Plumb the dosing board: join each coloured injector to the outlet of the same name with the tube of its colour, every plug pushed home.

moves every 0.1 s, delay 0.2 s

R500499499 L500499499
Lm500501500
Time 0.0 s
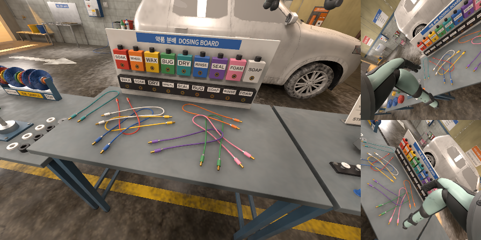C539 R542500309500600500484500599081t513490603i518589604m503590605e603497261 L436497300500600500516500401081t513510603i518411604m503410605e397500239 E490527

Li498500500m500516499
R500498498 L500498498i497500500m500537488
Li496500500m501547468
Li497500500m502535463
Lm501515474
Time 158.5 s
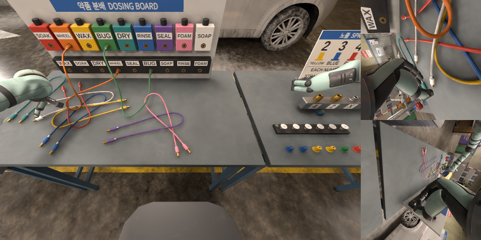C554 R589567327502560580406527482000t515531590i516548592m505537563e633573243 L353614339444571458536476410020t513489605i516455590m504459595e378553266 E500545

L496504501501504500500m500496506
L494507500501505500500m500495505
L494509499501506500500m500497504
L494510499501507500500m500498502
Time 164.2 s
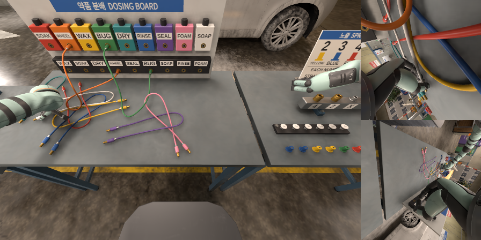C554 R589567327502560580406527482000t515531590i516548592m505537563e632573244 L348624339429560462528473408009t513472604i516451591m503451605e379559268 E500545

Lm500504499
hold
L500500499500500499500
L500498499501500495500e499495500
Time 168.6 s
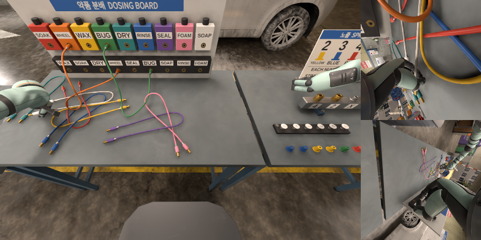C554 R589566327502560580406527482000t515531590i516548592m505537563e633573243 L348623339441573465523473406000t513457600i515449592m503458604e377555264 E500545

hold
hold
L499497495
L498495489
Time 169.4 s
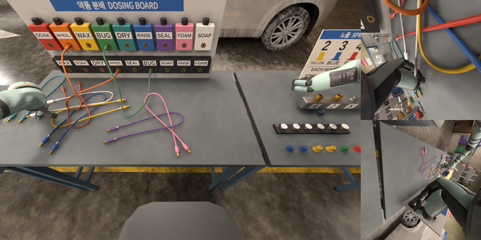C554 R589566327502560580406527482000t515531590i516548592m505537563e633573244 L347622334441571462528474408000t514456600i515448592m503452605e376554262 E500545

L494499476497486507500
L494500477496486507500
L494501478496489505500
L495501481498493503500
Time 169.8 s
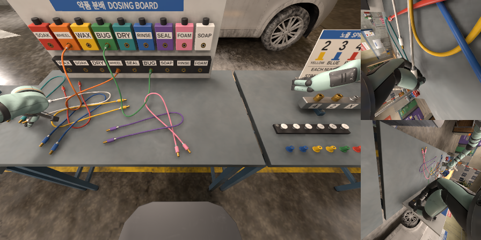C554 R589567327502560580406527482000t515531590i516548592m505537563e633573243 L344621325443565449546474415000t514456600i515448592m503452605e375553260 E500545

L498502487499497501500
L501503493
L502502497
hold
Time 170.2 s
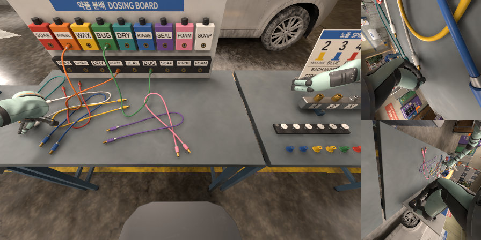C554 R589566327502560580406527482000t515531590i516548592m505537563e633573244 L342622317447560440557473422000t514456600i515448592m503452605e374553259 E500545

hold
hold
hold
L500497499
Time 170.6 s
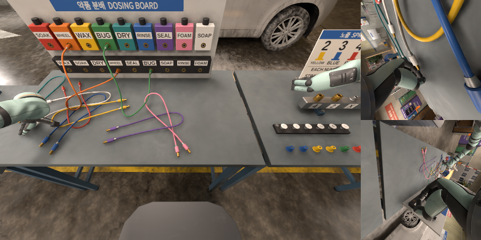C554 R589567327502560580406527482000t515531590i516548592m505537563e633573244 L343623316447560440557473422000t514456600i515448592m503452605e374554259 E500545

L500496499
hold
hold
hold
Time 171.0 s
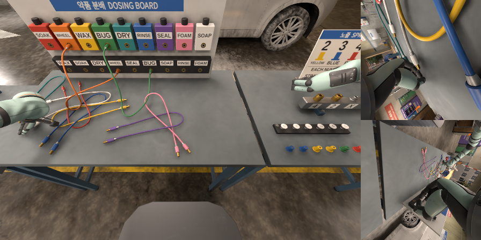C554 R589567327502560580406527482000t515531590i516548592m505537563e633573244 L343622316447560440557473422000t514456600i515448592m503452605e374553259 E500545

Lt499521505i502508502m500487500
Lt499531505i502497505
Lt499540505i502489506m501485501
Lt501533501i504481505m500483500
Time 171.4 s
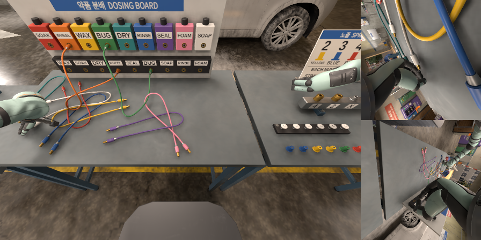C554 R589566327502560580406527482000t515531590i516548592m505537563e633573244 L343622316447560440557473422004t513465602i516452594m503445605e374553259 E500545

Lt501524499i505480504m500483500
Lt500518497i503482503
L500501500i501483502m500494499
Li499487502
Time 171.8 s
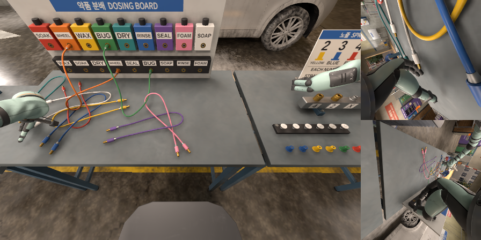C554 R589567327502560580406527482000t515531590i516548592m505537563e632573244 L343622317447560440557473422056t514501605i519439599m503428606e374553259 E500545

Li498491502
Li499496503
Li501499503
Li503501503
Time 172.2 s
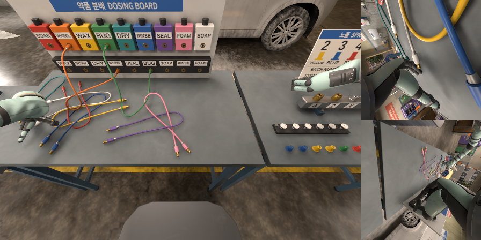C554 R589567327502560580405527482000t515531590i516548592m505537563e632573244 L343621317446560440557474422072t513512603i516432601m503422605e374553259 E500545

L498501498i505501503
L496497500i507499503
L494492502i508495502
L496482504i507487501
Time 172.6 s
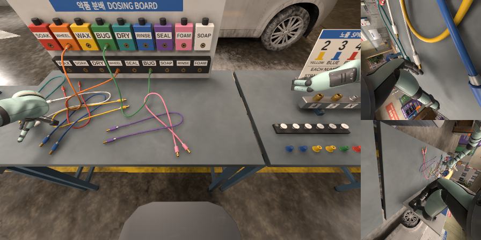C554 R589567327502560580405527482000t515531590i516548592m505537563e632573244 L342621317446560441557474422071t513512603i517435604m503422605e374553259 E500545

L501473505i502479498
L504472504499499499500i496488499
L504475504i494497500
L503481503i495504501
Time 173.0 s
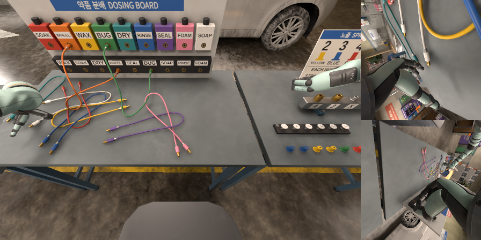C554 R590566327502560580406527482000t515531590i516548592m505537563e633573243 L342614319447560440557473422078t513512603i525422605m503422605e374550259 E500545

L502488501
L501494500
hold
hold
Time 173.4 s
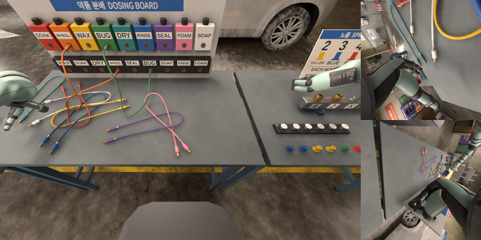C554 R589567327502560580406527482000t515531590i516548592m505537563e632573244 L343606321448560439557472423079t513512603i518420605m503422605e374548259 E500545

hold
L503498503t500491502i495501497m500520494
L505497507t500489499i495503493m501541466
L507496512500502500500i496503493m502537458e506500513
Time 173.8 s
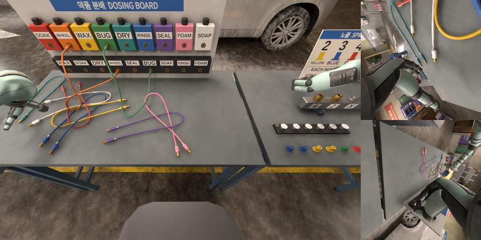C554 R589566327502560580406527482000t515531590i516548592m505537563e633573244 L343606321448560439557472423078t513512603i518421605m503423605e374548259 E500545

L509496514500503501500t500493495i499503494e507500514
L510497515501503501500t499495494i499504494e506505512
L509497515501503500500t500495493i500504494m500500497
L509498515500503500500t500495493i500504495
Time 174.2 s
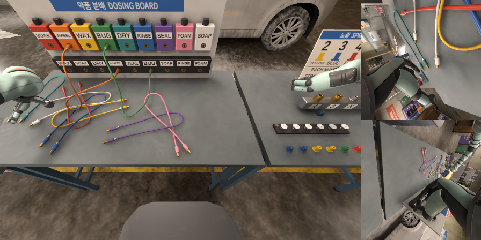C554 R589567327502560580406527482000t515531590i516548592m505537563e633573243 L347605327445559441555472421042t513499601i513426597m505463564e376548263 E500545

L509499516500503500500t500495494i500504498
L509503515500503501500t500495496i500505499
L507506513501503501500t500494498
L504511509501503500500t500495499i500505500
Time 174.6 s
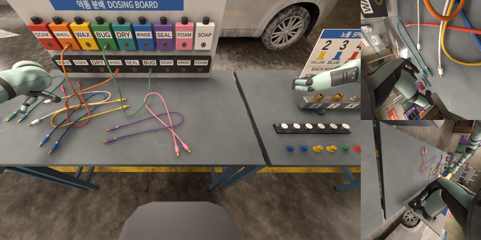C554 R589566326502560580406527482000t515531590i516548592m505537563e633573243 L350605333443560443552472419034t513493593i513431592m505463563e379550268 E500545

L500514503500503500500i500505500
L498514499t501495499i501505500
L496511497i501505500
L497508496i501505500
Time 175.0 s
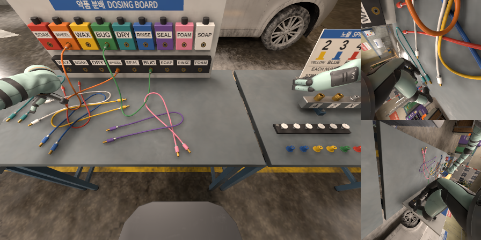C554 R589566326502560580406527482000t515531590i516548592m505537563e633573243 L352610338441559446549473417025t513487591i513437592m505463563e381554271 E500545

L498504497t500498500i500505500
L499501498t500498500i500505500
Lt500496500i500505500
Lt501496500i501505500
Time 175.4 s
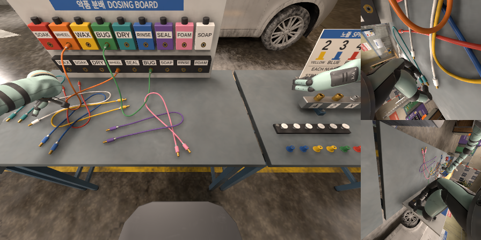C554 R589566326502560580406527482000t515531590i516548592m505537563e633573243 L350614337440559446549473417017t514483590i514444592m505463563e381555271 E500545

Lt501496500i501505500
Lt501496500i501505500
Lt500496500
Lt500496500i500502500
